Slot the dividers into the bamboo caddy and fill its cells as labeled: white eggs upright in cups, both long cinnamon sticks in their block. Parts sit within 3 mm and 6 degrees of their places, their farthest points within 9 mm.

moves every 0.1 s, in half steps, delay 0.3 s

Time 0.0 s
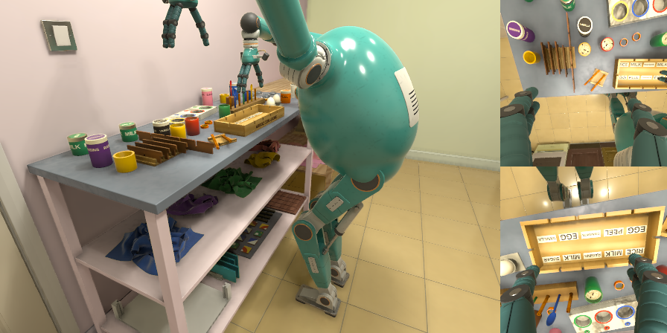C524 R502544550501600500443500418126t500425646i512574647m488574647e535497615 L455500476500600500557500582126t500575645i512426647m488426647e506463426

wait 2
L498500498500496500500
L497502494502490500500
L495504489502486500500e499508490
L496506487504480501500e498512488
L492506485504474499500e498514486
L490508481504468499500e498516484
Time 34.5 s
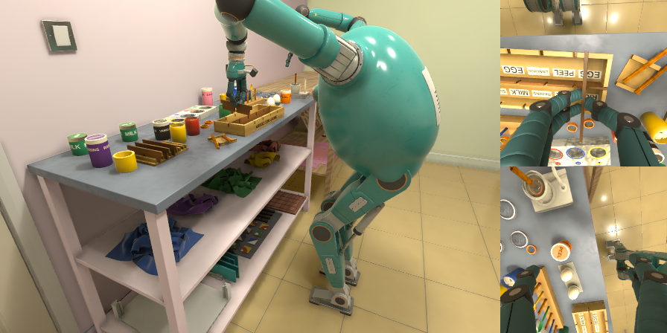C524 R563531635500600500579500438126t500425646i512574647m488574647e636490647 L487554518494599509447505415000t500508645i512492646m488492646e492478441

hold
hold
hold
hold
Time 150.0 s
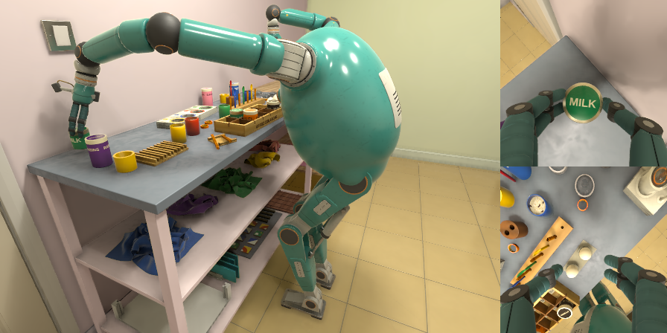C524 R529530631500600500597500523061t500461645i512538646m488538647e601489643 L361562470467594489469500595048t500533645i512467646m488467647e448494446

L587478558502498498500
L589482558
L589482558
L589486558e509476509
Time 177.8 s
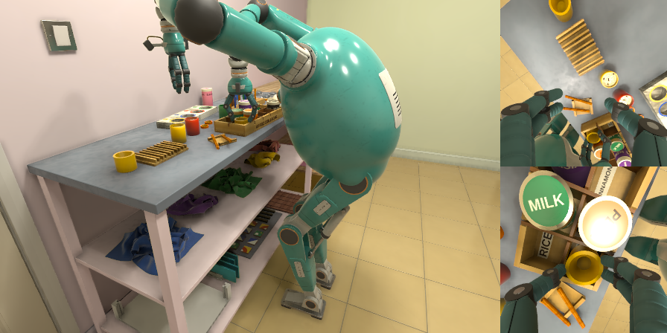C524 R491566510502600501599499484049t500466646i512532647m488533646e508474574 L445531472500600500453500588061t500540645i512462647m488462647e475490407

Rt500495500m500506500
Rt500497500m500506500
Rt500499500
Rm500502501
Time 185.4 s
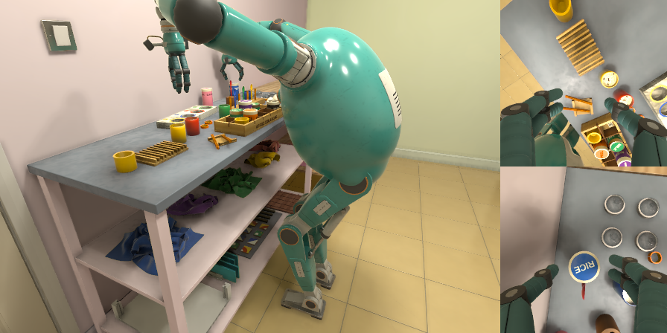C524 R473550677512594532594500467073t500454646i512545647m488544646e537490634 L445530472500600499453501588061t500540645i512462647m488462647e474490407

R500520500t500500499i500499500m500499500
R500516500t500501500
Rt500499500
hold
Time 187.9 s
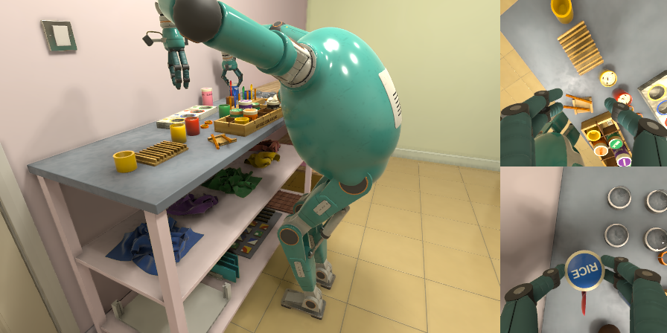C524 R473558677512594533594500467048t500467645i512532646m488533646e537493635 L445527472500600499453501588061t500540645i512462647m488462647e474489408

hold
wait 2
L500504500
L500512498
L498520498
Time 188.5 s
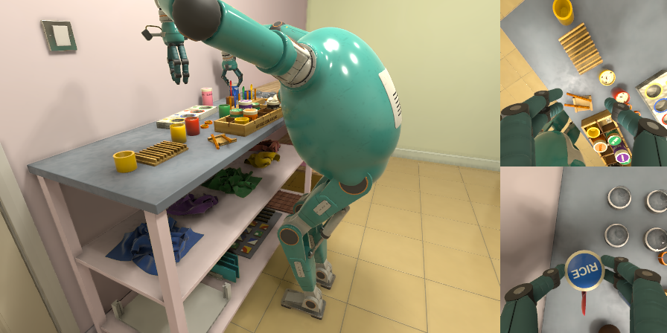C524 R473558677512594533594500467048t500467645i512532646m488533646e537493635 L445524473500600499453501588061t500540645i512462647m488462647e474488408

L498524500
L500524500
L500518500
L500508498
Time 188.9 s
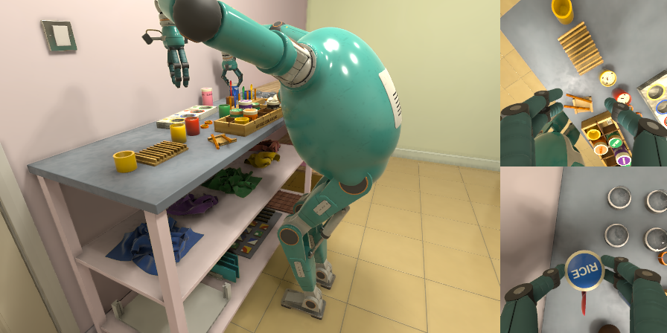C524 R473558677512594533594500467048t500467645i512532646m488533646e537493635 L445527472500600499453501588061t500540645i512462647m488462647e474489408

hold
L500500500
hold
hold
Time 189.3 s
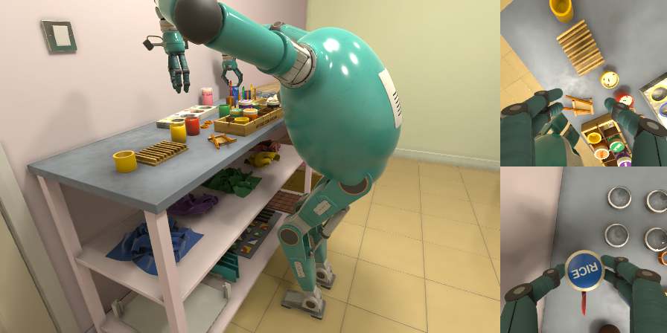C524 R473558677512594533594500467048t500467645i512532646m488533646e537493635 L445530472500600499453501588061t500540645i512462647m488462647e474490407

hold
L502500502502500500500
hold
R502498502
R501496506500500502500
R503492508
R507490511
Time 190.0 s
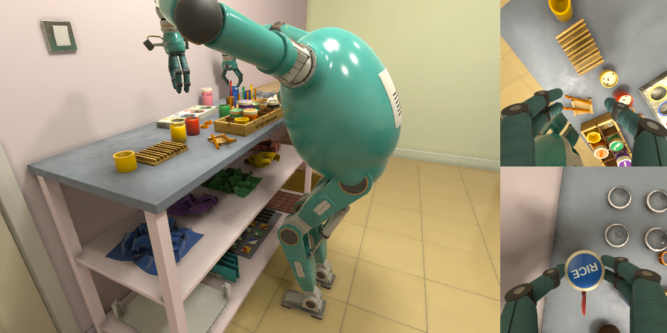C524 R473558677512594532594500467048t500467645i512532646m488533646e537493635 L445530473500600500453500588061t500540645i512462647m488462647e475490407

R506484513
R506476515
R504466513
R505460509
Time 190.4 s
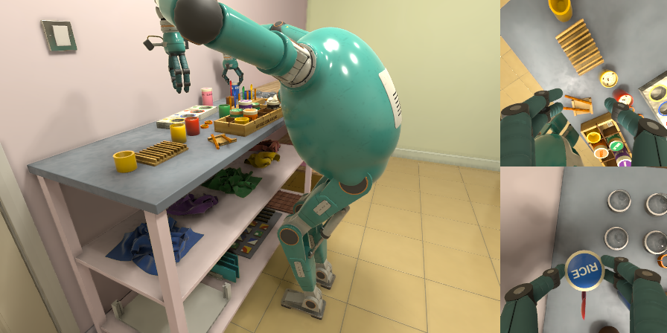C524 R474557679511594532594500467048t500467645i512532646m488533646e538493636 L445530473500600500453500588061t500540645i512462647m488462647e475490407

R503456504
R502452502
R500434500
R499414496
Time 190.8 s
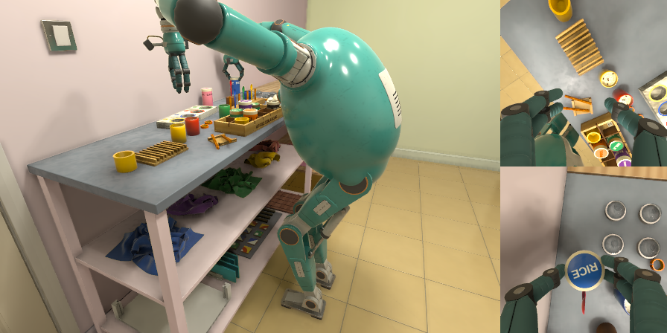C524 R475549682511594532594501467048t500467645i512532646m488533646e538491635 L445530473500600500453500588061t500540645i512462647m488462647e475490407

R500402486
R500402472
R500410454
R500422436
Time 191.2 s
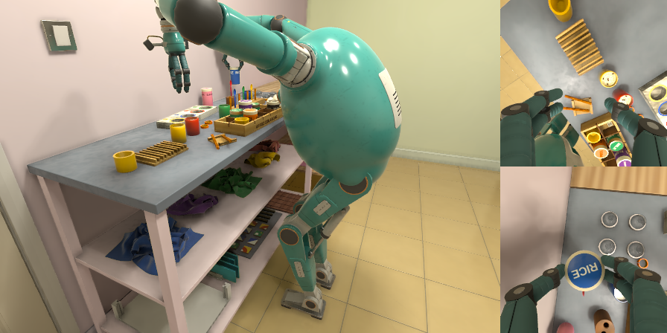C524 R475533682511594533594501467048t500467645i512532646m488533646e538486633 L445530473500600500453500588061t500540645i512462647m488462647e475490407

R500438419
R502456407e522458487
R501472399e522464489
R501482397498500500500e513472490
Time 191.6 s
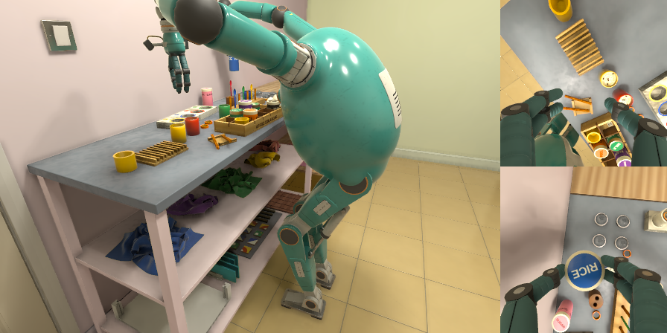C524 R475515670511594533594501467048t500467645i512532646m488533646e538477628 L445530473500600500453500588061t500540645i512462647m488462647e475490407

R499492397e510476487
R499500395
R499504395 L500500500
R499508395498498500500
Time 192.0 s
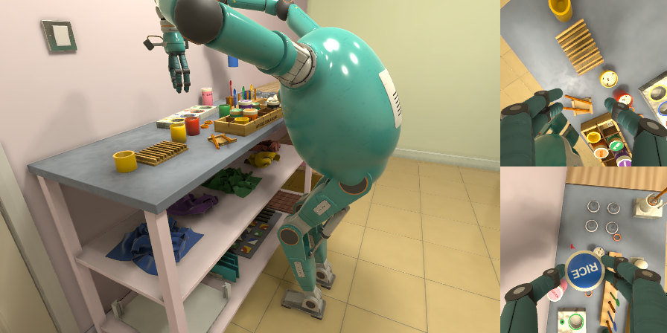C524 R476509648511594533594501467048t500467645i512532646m488533646e543469626 L445530473500600500453500588061t500540645i512462647m488462647e475490407

R499510395
R499512395
R499514397500500500500e480484469
R499514395e479482463
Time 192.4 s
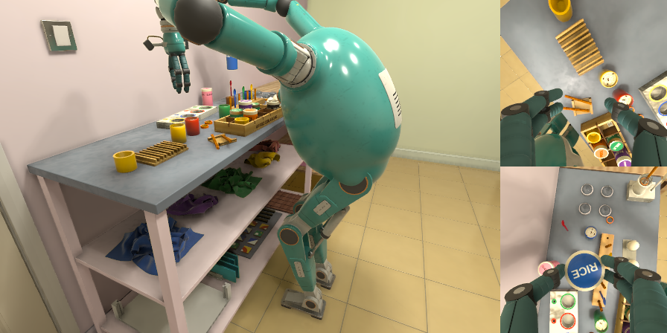C524 R476510627511594533595500468048t500467645i512532646m488533646e543465623 L445530473500600500453500588061t500540645i512462647m488462647e475490407

R499514395e475484460
R501514397498498500500e471488458
R499512395
R499514395
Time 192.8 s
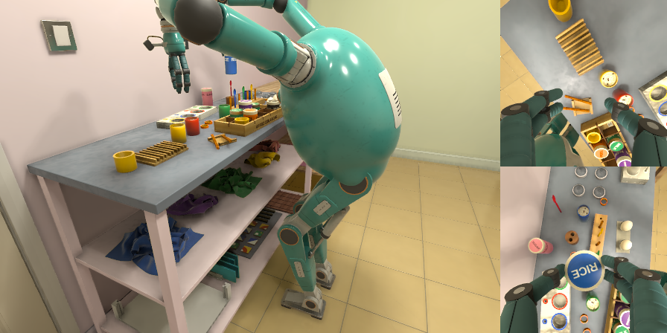C524 R476514601511594533595500468048t500467645i512532646m488533646e538462616 L445531473500600500453500588061t500540645i512462647m488462647e475490407

R499514395
R501516397
R501516397
R499516397500498500500e471496432
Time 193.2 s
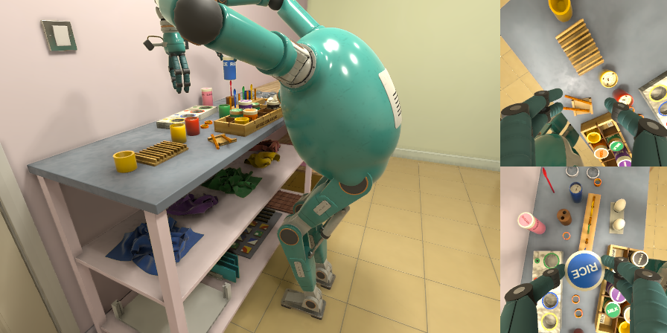C524 R477517578511594533595500469048t500467645i512532646m488533646e531460606 L445530473500600500453500588061t500540645i512462647m488462647e475490407

R499520397e471498426
R501524397
R501528397
R501530399
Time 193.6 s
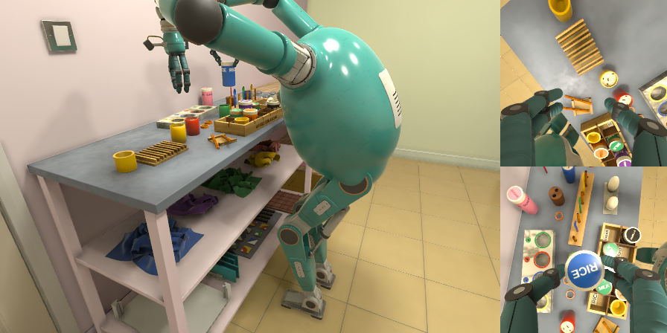C524 R477521555511594533595500470048t500467645i512532646m488533646e523459592 L445530473500600500453500588061t500540645i512462647m488462647e475490407

R500538403500498502500
R500546409
R499554429
R500560452
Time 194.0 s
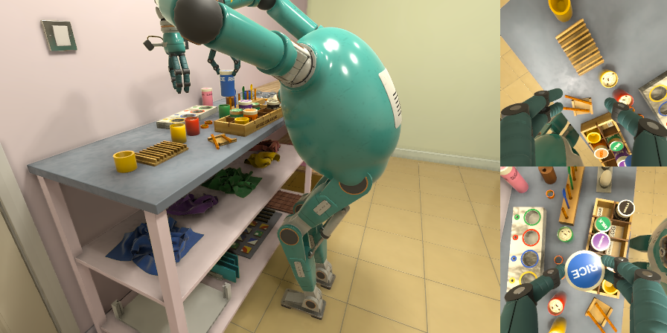C524 R477528533511594533595500470048t500467645i512532646m488533646e517462574 L445531473500600500453500588061t500540645i512462647m488462647e475490407

R499554476
R501540494
R500520500
hold
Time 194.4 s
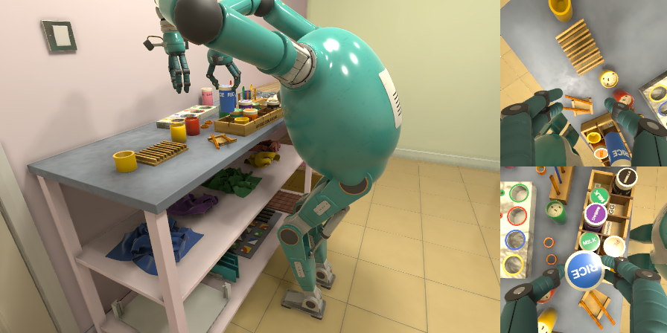C524 R477541519511594533595500470048t500467645i512532646m488533646e512469561 L445531472500600500453500588061t500540645i512462647m488462647e475490407

hold
hold
hold
hold
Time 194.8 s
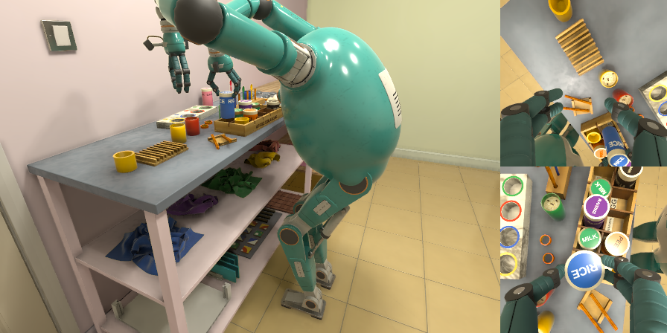C524 R477545519511594533595500470048t500467645i512532646m488533646e510471560 L445530473500600500453500588061t500540645i512462647m488462647e475490407

hold
R498502500498500498500
R496508499496500498500
R496520499
R498532500
R500542500e493514493
R500544500
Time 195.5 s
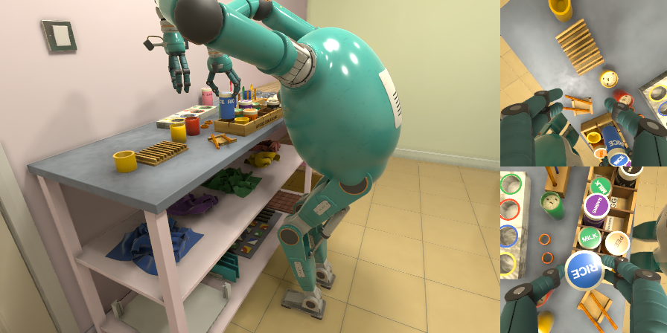C524 R477545519512594532595498470048t500467645i512532646m488533646e510472561 L445530473500600500453500588061t500540645i512462647m488462647e475490407

R500532498
R500520500
R500508500
hold
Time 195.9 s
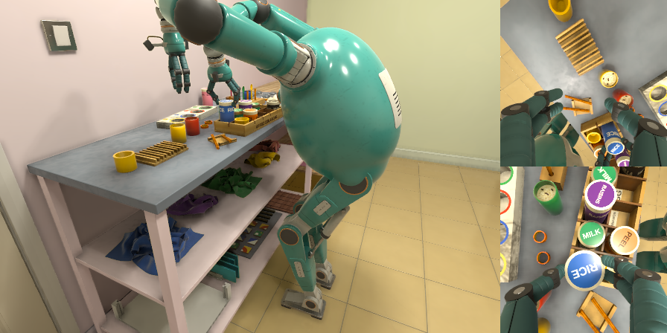C524 R476554519512594532595498470048t500467645i512532646m488533646e508475560 L445531472500600500453500588061t500540645i512462647m488462647e475490407

hold
R502504500t500509498i500493499m500493499
Rt500499500i500499500m500499500
Rt500499500i500502500m500502500
Rt500498500i500503500m500503500
Rt500497500i500504500m500504500
Rt500495500i500505500m500505500
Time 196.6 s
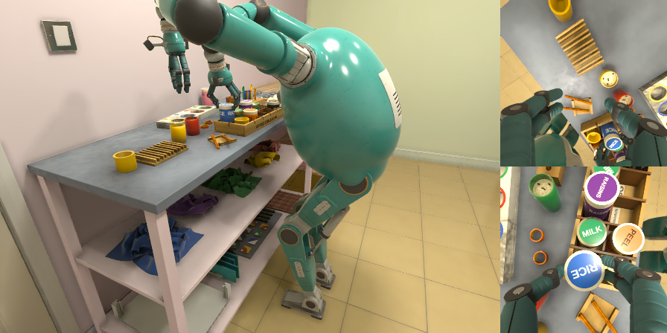C524 R477556518512594531595498470050t500466645i512532646m488533646e507476560 L445530473500600500453500588061t500540645i512462647m488462647e475490407

Rm500503500
hold
Rt500499500i500501500
hold
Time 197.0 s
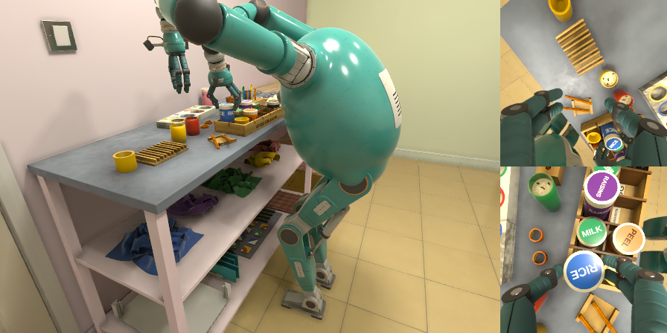C524 R477557518512594532595498470057t500463645i512536646m488537646e507477560 L445531473500600500453500588061t500540645i512462647m488462647e475490407

hold
L500488500
L500474500
L500470500
L500474500
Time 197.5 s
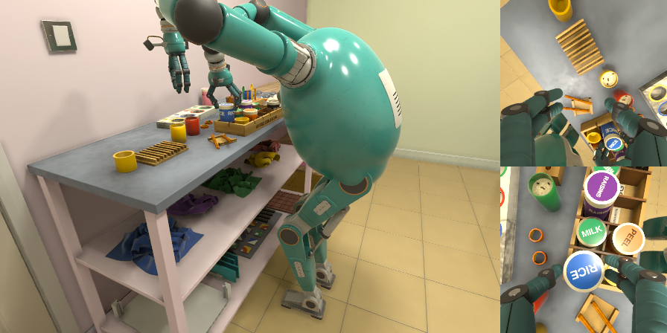C524 R477557518512594532595498470061t500460645i512538646m488538646e507477560 L445530472500600500453500588061t500540645i512462647m488462647e475490407

L500484500
hold
hold
hold
